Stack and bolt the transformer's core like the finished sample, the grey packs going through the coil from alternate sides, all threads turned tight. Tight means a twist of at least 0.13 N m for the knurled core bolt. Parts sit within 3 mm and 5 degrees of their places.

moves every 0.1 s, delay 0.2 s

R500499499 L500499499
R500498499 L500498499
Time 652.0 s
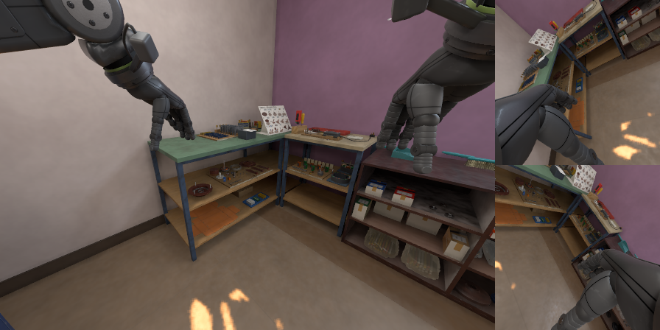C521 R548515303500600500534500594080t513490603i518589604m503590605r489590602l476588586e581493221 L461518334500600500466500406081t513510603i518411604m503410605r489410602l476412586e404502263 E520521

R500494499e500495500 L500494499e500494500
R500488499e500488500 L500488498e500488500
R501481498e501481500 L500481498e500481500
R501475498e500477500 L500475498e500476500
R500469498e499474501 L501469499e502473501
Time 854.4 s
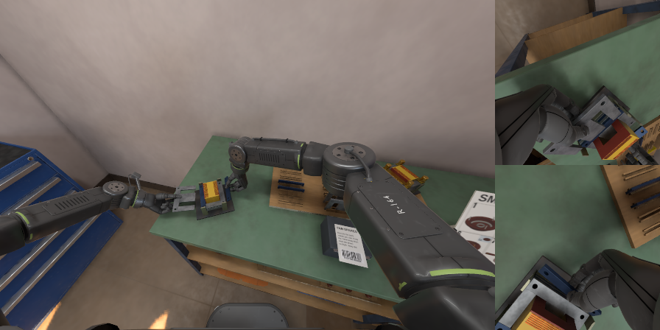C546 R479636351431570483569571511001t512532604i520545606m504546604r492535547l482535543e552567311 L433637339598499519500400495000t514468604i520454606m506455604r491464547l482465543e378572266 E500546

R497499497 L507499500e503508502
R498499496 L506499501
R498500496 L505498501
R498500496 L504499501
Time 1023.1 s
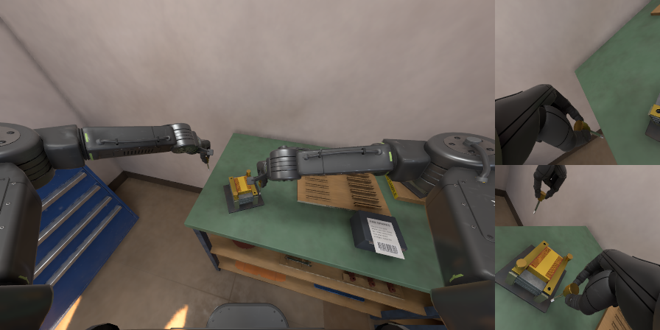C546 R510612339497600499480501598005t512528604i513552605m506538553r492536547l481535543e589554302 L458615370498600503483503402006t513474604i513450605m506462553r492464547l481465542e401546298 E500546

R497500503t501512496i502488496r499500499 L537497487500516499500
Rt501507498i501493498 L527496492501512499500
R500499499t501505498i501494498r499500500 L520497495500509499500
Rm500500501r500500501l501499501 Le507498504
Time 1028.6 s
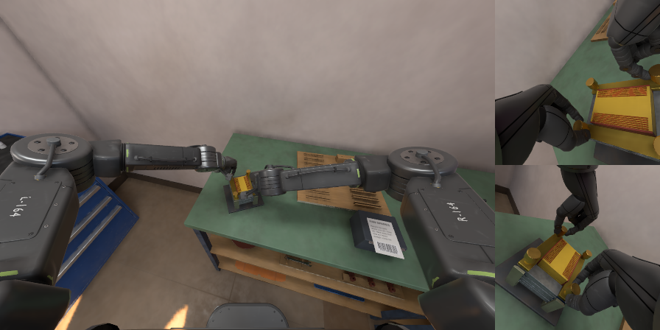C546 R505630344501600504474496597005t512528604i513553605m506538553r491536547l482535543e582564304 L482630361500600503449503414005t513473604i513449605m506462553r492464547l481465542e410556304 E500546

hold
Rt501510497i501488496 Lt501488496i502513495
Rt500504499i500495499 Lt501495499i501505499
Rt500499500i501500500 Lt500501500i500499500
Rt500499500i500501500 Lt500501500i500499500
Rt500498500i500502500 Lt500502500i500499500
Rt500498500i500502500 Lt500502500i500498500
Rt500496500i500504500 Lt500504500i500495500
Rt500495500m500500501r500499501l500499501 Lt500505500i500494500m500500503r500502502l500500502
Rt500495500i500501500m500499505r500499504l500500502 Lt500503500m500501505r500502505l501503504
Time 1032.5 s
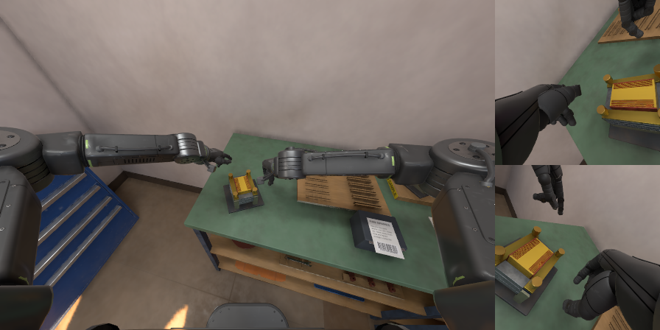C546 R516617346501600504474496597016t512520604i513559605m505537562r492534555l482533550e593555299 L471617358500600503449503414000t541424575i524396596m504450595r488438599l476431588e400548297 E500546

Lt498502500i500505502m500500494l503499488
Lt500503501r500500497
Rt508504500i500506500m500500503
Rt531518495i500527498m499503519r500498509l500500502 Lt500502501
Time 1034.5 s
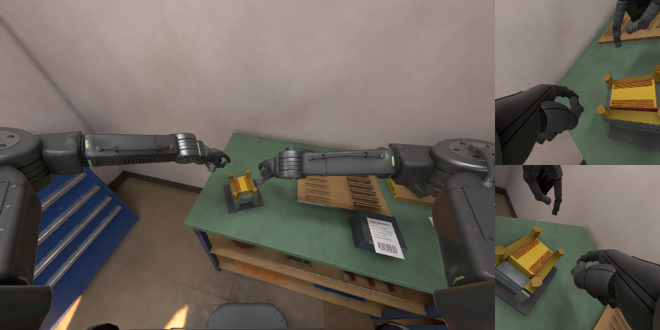C546 R516617346501600504474496597000t528567579i524593601m505534555r491532550l480531549e593555299 L471617358500600503449503414000t528435580i524408602m504467554r491469549l481469546e400548297 E500546

R501499499494504505500l500500499 L500500500496494496500
R501500498491506506500 L500500500495491494500
R502500497489508508500 L500500500493487492500
R501500497487510510500 L499499501491485491500
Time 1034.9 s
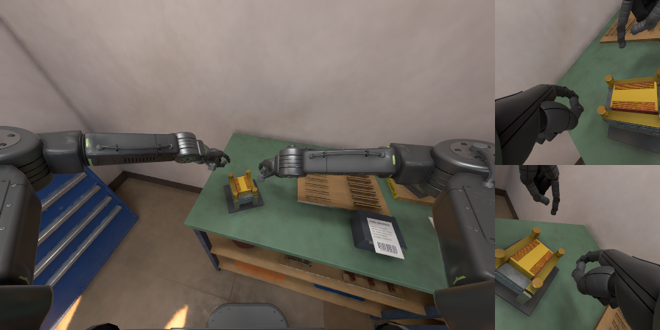C546 R516617346498600501476499597000t528566579i524592602m505534554r491532550l482531546e593555299 L471617359502600501452502412000t528435580i524408602m504467554r491469549l481469546e400547297 E500546

R501499497485511511500 L499500501489483490500
R501500497484511512500 L500499501489483489500
R502500497484512512500 L500500501488483489500
R502501497484512512500 L499500501488483488500
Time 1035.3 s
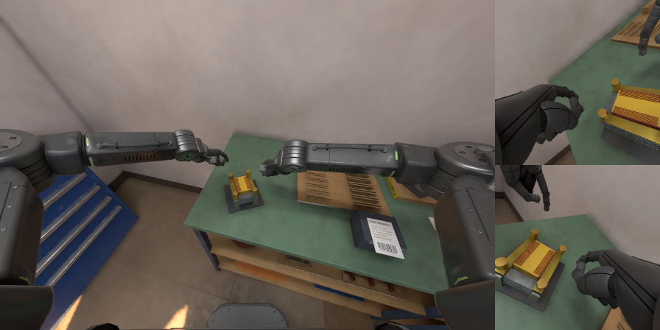C546 R516617345487598487486511598000t528566579i524592602m505534554r491532550l481532546e594556298 L471617359512599492467497406000t528435580i524408602m504467554r491469549l481469546e400549297 E500546

R502500497484512512500 L500500501488483488500e500504500
R501500497484512512500 L499500501488483488500
R501501496484512512500 L500500501488484488500
R501501496484511512500 L499500501488484488500
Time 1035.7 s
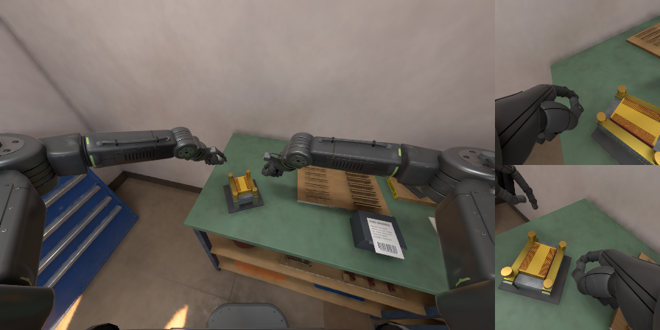C546 R516617344468590470498531595000t528566579i524592602m505534554r491532550l481532546e596558297 L471617359530594482487485402000t528435580i524408602m504467554r491469549l481469546e399551297 E500546

R502501496484511512500e503506497 L499501501488485488500
R502501496484511512500 L499501501487485487500
R502502496483512512500 L499501501487485487500
R501502495483512512500 L500501501487485487500
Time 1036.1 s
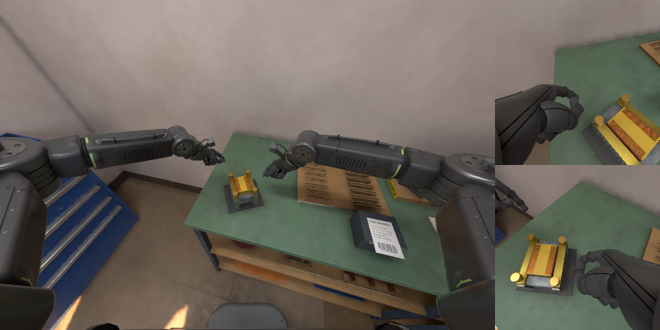C546 R516617343452578460505548587000t528566579i524592602m505534554r491532550l481532546e597561295 L472617360547585476502471404000t528435580i524408602m504467554r491469549l481469546e399553297 E500546

R501502495484512512500 L499501500487485487500
R501501495484512512500 L499501500487485487500
R502502495484512512500 L499501500486485487500
R501501495484511512500 L500501500486486487500
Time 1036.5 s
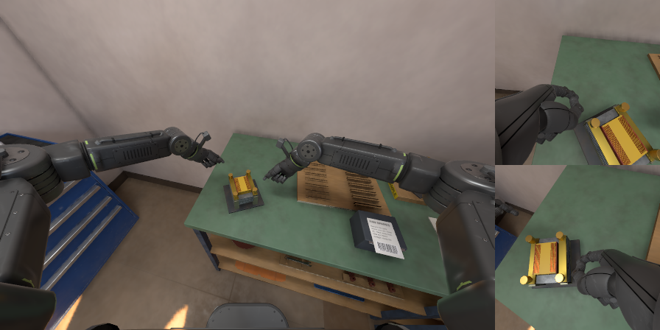C546 R516617341438563454508563577000t528566579i524592602m505534554r491532550l481532546e599564294 L472618360562574473512457410000t528435580i524408602m504467554r491469549l481469546e398556296 E500546

R501502495484511512500 L499501500486486486500
R501502495484512512500 L499501500486487486500
R501502495484512512500 L499502500486487486500
R501502494484512512500 L499502500486487486500e500509499
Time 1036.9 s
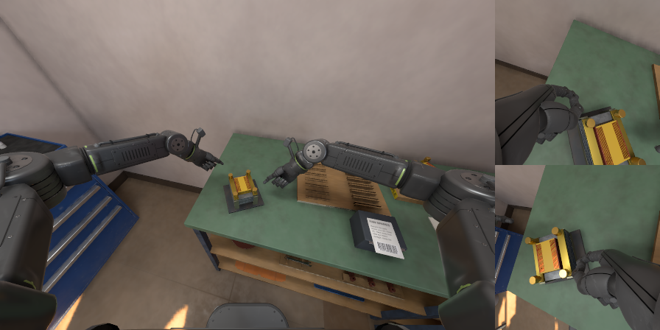C546 R516618340422542454507579561000t528566579i524592602m505534554r491532550l481532546e600568291 L472618361578557474519439423000t528435580i524408602m504467554r491469549l481469546e397559295 E500546

R501502494484511512500 L499502500486487486500
R501502494484512512500 L499501500486487486500
R501502494484512512500 L499501500486487486500
R500502493483512512500e504510492 L499501499486488486500
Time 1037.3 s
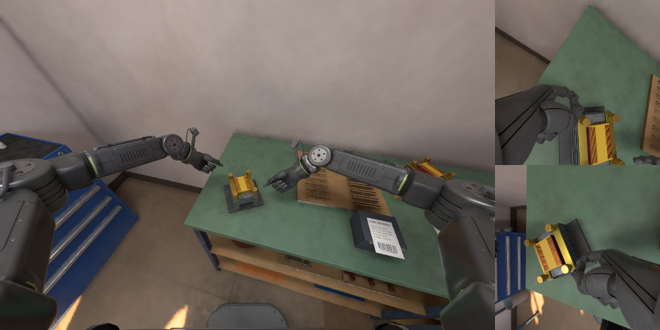C546 R516618339411522459503590544000t528566579i524592602m505534554r491532550l481532546e602572289 L472618361590539479518424438000t528435580i524408602m504467554r491469549l481469546e396562295 E500546

R500502493483511512500 L499502499486488485500
R500502494484511512500 L499502499486488485500
R500502494484512512500 L499502499486488485500
R500502493484512512500 L498501499486488485500
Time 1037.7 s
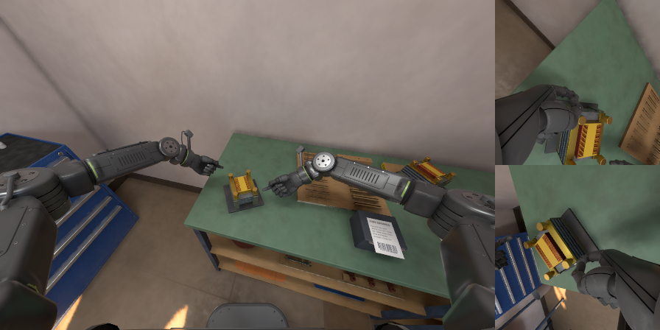C546 R515618337405505468495596528000t528566579i524592602m505534554r491532550l481532546e604575286 L472618362596523486514414452000t528435580i524408602m504467554r491469549l481469546e396567293 E500546

R500501493484512512500 L498502498486488485500
R500501493485511511500 L499502498486488484500
R496501495487509510500 L499501499487488484500
R490501496490507508500 L499501499487489484500
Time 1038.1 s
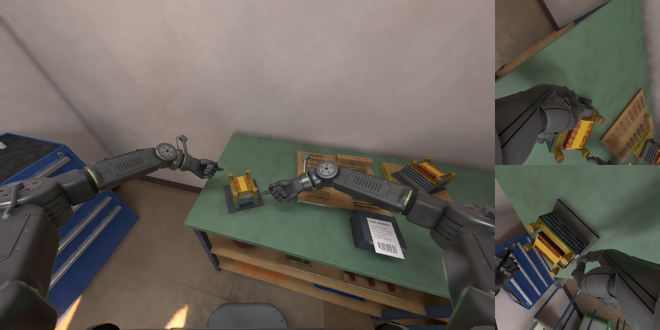C546 R515618336402484485483598509000t528566579i524592602m505534554r491532550l481532546e606579282 L472618362600502500502405470000t528435580i524408602m504467554r491469549l481469546e395571291 E500546

R485501498493505506500 L499501499487489484500
R484500499 L499502498488490485500e501523490
R488499500 L503501498489491486500
R493499500 L508501499491493489500e506523493
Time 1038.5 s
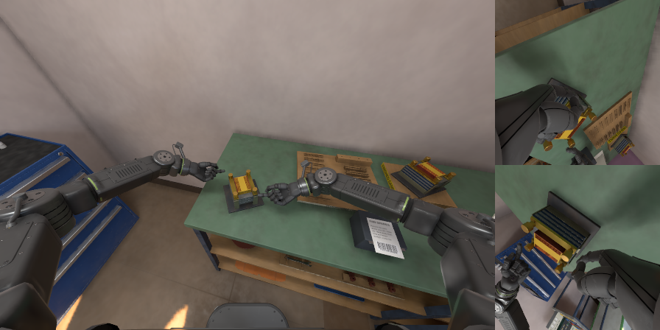C546 R512618335404474495474597499000t528566579i524592602m505534554r491532550l481532546e605583280 L472618363598484514486402485000t528435580i524408602m504467554r491469549l481469546e394577288 E500546

L514500500494495492500e508518498
L517500500e509514501
L513499499e507508502
hold
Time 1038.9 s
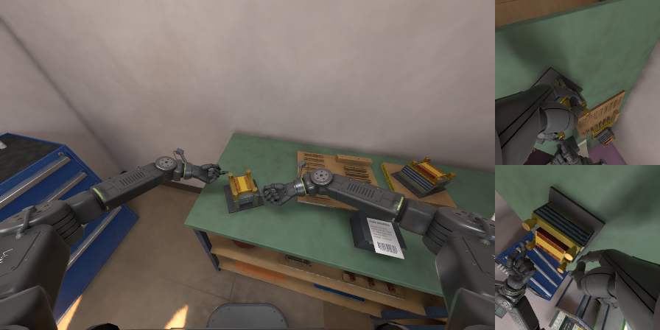C546 R510618336404474496474596499000t528566579i524592602m505534554r491532550l481532546e604584281 L474618363594474524475403493000t528435580i524408602m504467554r491469549l481469546e395584286 E500546

hold
L500499499
hold
hold
R499499507 L503499490
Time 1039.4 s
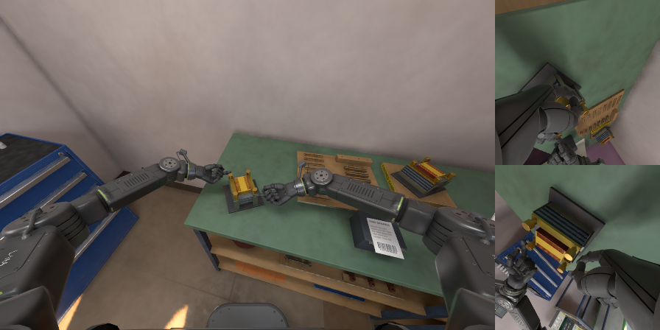C546 R510618336404474496474596499000t528566579i524592602m505534554r491532550l481532546e604584281 L477618363593474524475403494000t528435580i524408602m504467554r491469549l481469546e396586286 E500546

R498499514500499499500 L505500483500500501500
R493499514 L509500484
R487499507 L512500493
R483499502i502501500 L516500498i498500500
R481499499i505501500 L518500501i494500500
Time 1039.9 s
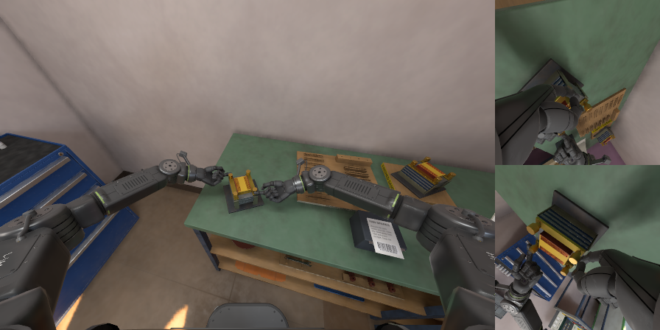C546 R509618339403474495474597498000t528566579i521592602m505534554r491532550l481532546e602584283 L478618360593475525475403493000t528435580i528408602m504467554r491469549l481469546e394585284 E500546

R481499499i506500500 L519500502i493500501
R481499499i507500500e490501509 L520500502i491501501
R481499499i508500500e490501509 L520500501i491501501
R482498498e491501508 L519499502i490502501
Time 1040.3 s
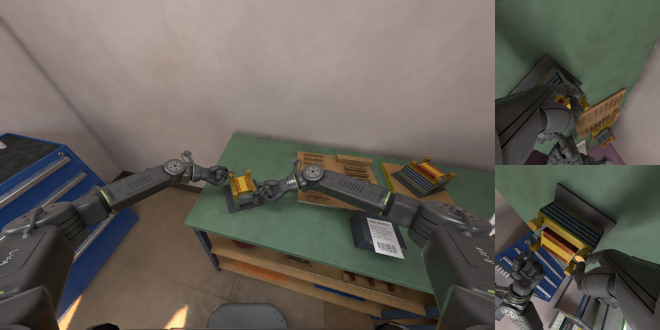C546 R504619339403475495475597497000t528566579i519593602m505534554r491532550l481532546e599585286 L482618361594475525476403492000t528435580i530407601m504467554r491469549l481469546e397586286 E500546

R487498493i508500500e496501503 L513500507i490502501
R495498487i507500499 L506500511i490502501
R511498488i505498500 L493499507i492502501
R524499491 L481499499
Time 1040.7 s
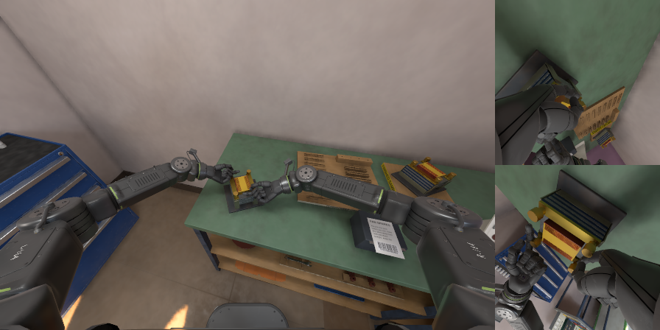C546 R498618338403475496475597497000t528566579i524594602m505534554r491532550l481532546e598584288 L487618363594475524477403492000t528435580i526407602m504467554r491469549l481469546e401586289 E500546

R533499497i497500500 L472499493i503499500
R532499501i496500500 L471499490i505499500
R523499509 L480499485
R511499516 L493499481i503500500
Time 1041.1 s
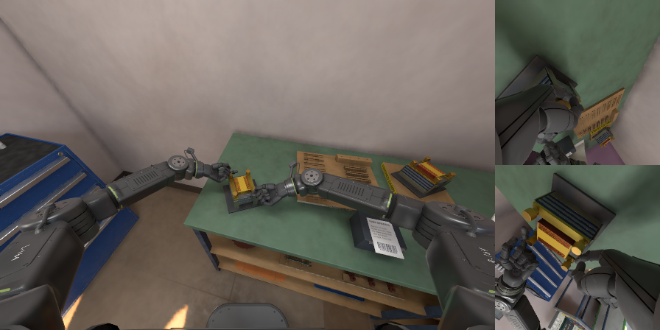C546 R503618335403475495475597498000t528566579i528592602m505534554r491532550l481532546e601584284 L482618365594475524476403493000t528435580i519409602m504467554r491469549l481469546e399586288 E500546

R497499514 L505499485
R488499507 L512500493e502499503
R483499502i502500500 L516500498i498500500e508499508
R481499499i505500500 L518500501i495500500
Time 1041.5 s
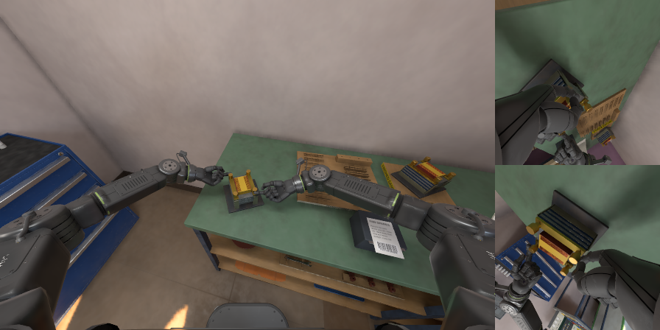C546 R509618338403475495475597498000t528566579i523592602m505534554r491532550l481532546e602584284 L478618361594475525476403493000t528435580i527408602m504467554r491469549l481469546e394586284 E500546

R481499499 L519500502
R481499499i507500501 L520500502i492501501
R481499499i507500501 L520500502
R482499498i508499500 L519500503i491501501
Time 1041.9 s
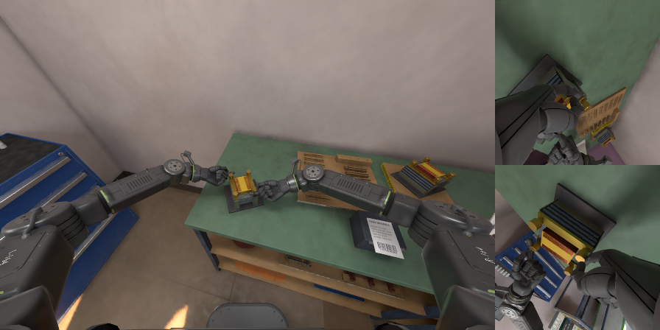C546 R504619339403475495475597497000t528566579i519592602m505534554r491532550l481532546e599585286 L482618361594475525476403492000t528435580i531407601m504467554r491469549l481469546e397586286 E500546

R486498492i508498500 L513500507i490502501
R494498487503500501500 L506500511
R510498487i506499500 L494499507i491501501
R524499492i501500500e514496489 L482499500i494501500
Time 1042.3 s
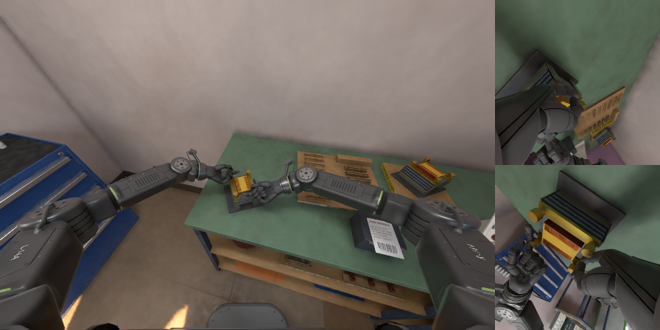C546 R499619338403475496475597497000t528566579i522593602m505534554r491532550l481532546e597585287 L486618363594475524477403492000t528435580i529407601m504467554r491469549l481469546e400586289 E500546

R533499497i497500500 L472498494i501499500
R532499501 L470499490i505499500
R522499509i497500500 L480500485
R511500516 L494500481i503500500
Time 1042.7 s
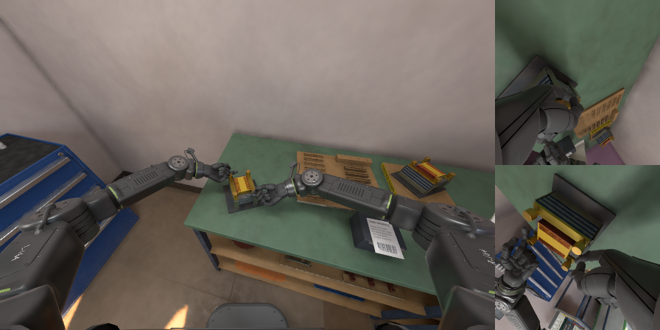C546 R502619335403475495475597499000t528566579i528592602m505534554r491532550l481532546e601584284 L483619365594475524476403493000t528435580i518409602m504467554r491469549l481469546e399586288 E500546

R497499514 L506499485
R489499507 L512499493
R484499502i502501500 L516500498i498500500
R481499499i505501500 L518500501i494500500
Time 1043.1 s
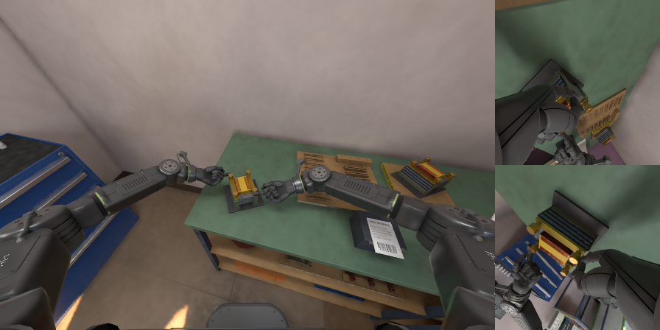C546 R509619338403474495474597499000t528566579i523592602m505534554r491532550l481532546e602584284 L478618361594475525476403493000t528435580i527408602m504467554r491469549l481469546e395586284 E500546

R480499499i506501500 L519500502i492501501
R480499499i508501500 L520500502e512500512
R481499499 L520500502i490502501
R482499498i508500499 L520500502
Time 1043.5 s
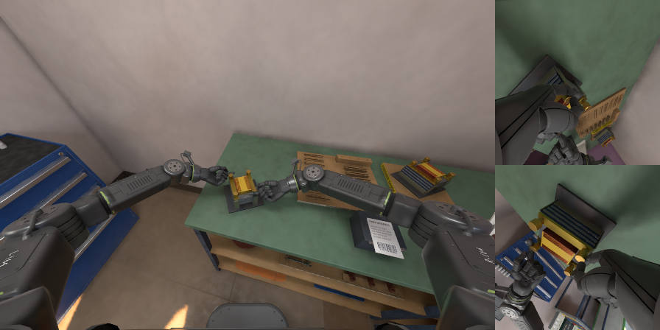C546 R504619339403475495475597498000t528566579i519592602m505534554r491532550l481532546e599585286 L482618361594475525476403492000t528435580i531407601m504467554r491469549l481469546e397586286 E500546

R487498492i509501499 L514500507i490502501
R495498487i507500499 L506500511i490502501
R510499488i506499500e509497493 L494499507i492502501
R523499492i502498500 L482498500i495502501
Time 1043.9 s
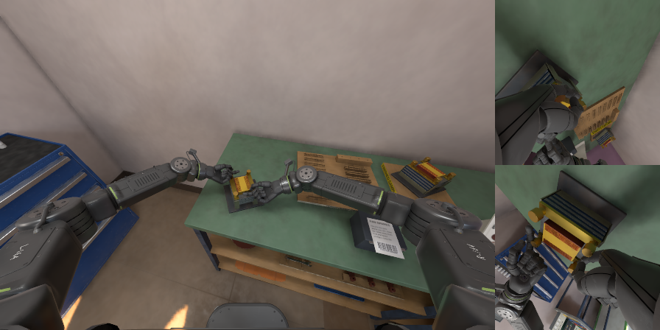C546 R499619338403475496475597497000t528566579i522593602m505534554r491532550l481532546e597585287 L486618363594475524477403491000t528435580i528408601m504467554r491469549l481469546e400586289 E500546

R532499497i497499501 L472498493i502499500
R533499499i496500501 L470499491i505498500
R524499500i496500500 L478499494i505498499
hold
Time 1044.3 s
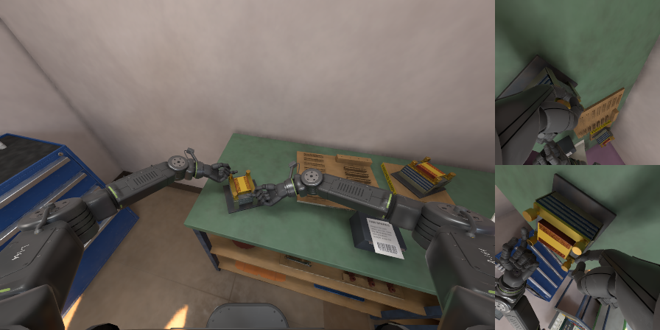C546 R503619335403475495475597499000t528566579i528592601m505534554r491532550l481532546e601584284 L482618364594475524476403493000t528435580i519410603m504467554r491469549l481469546e399586288 E500546

Ri499500500 L497499499
hold
hold
hold
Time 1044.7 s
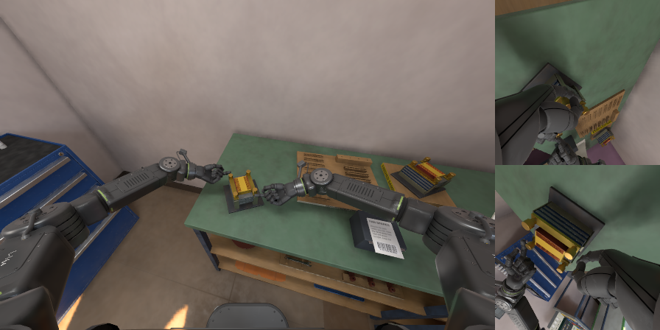C546 R510619336403475495475597499000t528566579i524592602m505534554r491532550l481532546e604584281 L477618363594475524476403494000t528435580i524408602m504467554r491469549l481469546e396586286 E500546

hold
R499499507 L503499490
R498499515 L506500483500499499500
R493499514 L509500485
R487499507 L512500493
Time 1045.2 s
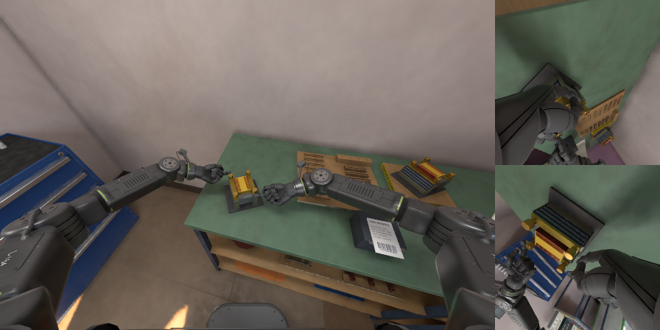C546 R510619336403474495474597499000t528566579i524593602m505534554r491532550l481532546e604584282 L477618363594475524476403494000t528435580i524408602m504467554r491469549l481469546e396586285 E500546

R483499501i502500500 L516500498500501500500i498501501
R481498499i505500500 L519500501i496501501
R481498499i506500500 L519500502i494501501
R481498499501500501500i507500499 L519500502i492502501
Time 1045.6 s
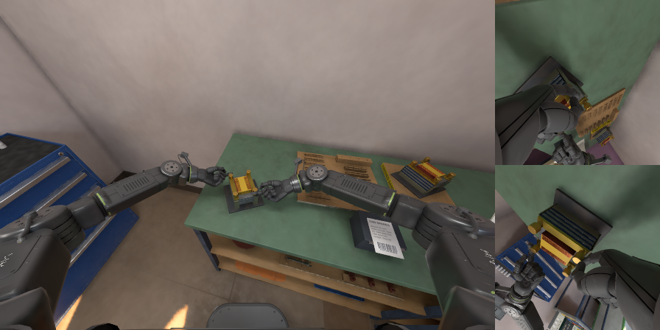C546 R507619339403475495475597498000t528566579i519592602m505534554r491532550l481532546e601585285 L480618360593474526475403492000t528435580i530407601m504467554r491469549l481469546e395586284 E500546

R481499500i507500499 L519499501i492502502
R482499498i507500500 L519499502i491502502
R487499492i508500500 L513499507i491502502
R496499487502500501500i507500500e504498498 L506499511i490503502
